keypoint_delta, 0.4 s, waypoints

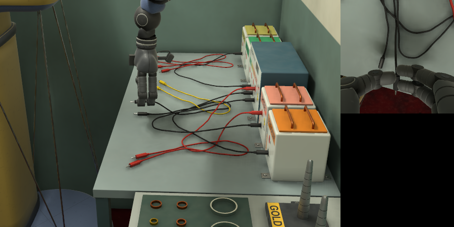R -81 618 1386, -6 100 -2, 22 -1 -98, 0, tips 0 -13 158, 15 7 160, -15 12 160. Base. Camera 682, 0 43 90, 100 0 0

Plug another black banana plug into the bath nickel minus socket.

R547464568508500505488500515t500522485i500481488m500481489 B500501500
